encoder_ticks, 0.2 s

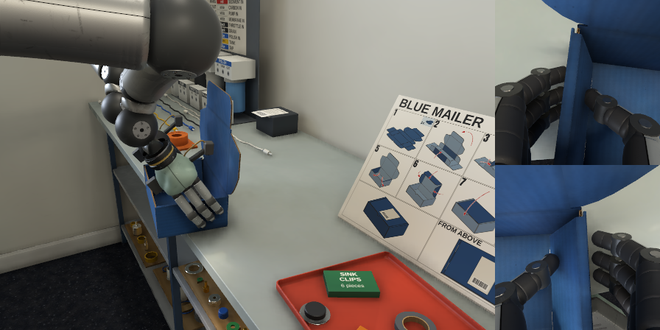R joints 84 17 -112 108 -75 -45 -79, 526 -72 846, 53 -7 -85, -14 -99 -1, 34, tips 0 -28 144, 23 23 146, 0 23 146, -23 24 146. L joints 81 39 -112 115 -47 -51 -124, 547 139 841, 59 -5 -81, -10 -100 -1, 15, tips 0 15 143, 23 -17 146, 0 -18 146, -23 -19 146. Torso joints 756. Base. Camera 254 -783 1265, 43 82 -39, 89 -46 0
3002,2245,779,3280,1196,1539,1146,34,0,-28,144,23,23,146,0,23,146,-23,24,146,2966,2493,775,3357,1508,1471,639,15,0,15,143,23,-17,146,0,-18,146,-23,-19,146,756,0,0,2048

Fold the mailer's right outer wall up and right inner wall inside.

3017,2226,747,3282,1200,1531,1180,17,0,-23,143,23,23,146,0,21,145,-23,22,146,2966,2495,774,3358,1509,1472,636,1,0,-9,130,23,-2,141,0,-5,142,-23,-6,142,756,0,0,2048
